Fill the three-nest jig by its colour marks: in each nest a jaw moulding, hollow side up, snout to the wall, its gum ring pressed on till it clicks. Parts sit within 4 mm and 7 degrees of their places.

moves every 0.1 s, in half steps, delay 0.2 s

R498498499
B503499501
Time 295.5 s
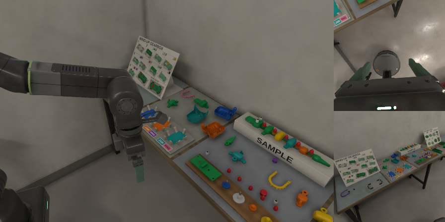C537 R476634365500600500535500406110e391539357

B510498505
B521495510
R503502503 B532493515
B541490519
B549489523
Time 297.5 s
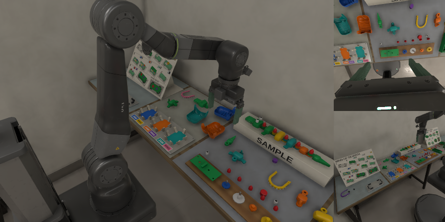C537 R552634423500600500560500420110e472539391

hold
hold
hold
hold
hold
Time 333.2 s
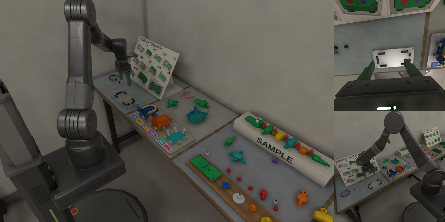C537 R433678564500600500561500421082e416559492

B500562501
B501557501
B501551501
B500545501
B500537501
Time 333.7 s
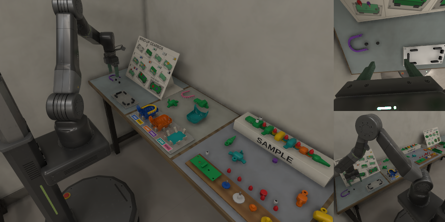C537 R412678591500600500562500421082e395559520

B500529501
B500519501
B500510500
hold
hold
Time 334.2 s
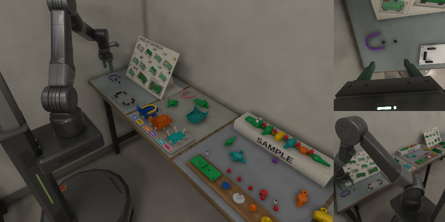C537 R401678604500600500562500422082e383559534

hold
hold
R501502513500478500500
R504504526500454500500
R505506532500432500500
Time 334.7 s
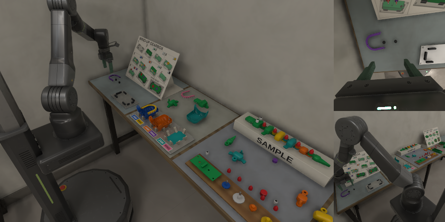C537 R401678604500600500562500421082e383559535

R506508534500416500500
R507508535500408500500
R505512535500406500500
R504514533500406500500
R504516530500406500500
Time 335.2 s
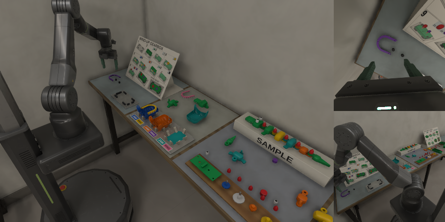C537 R403680614500600500598500482082e384565541

R504520526500410500500
R504522521502416499500
R504522514502434499500
R501516506500456500500
R501512502500476500500
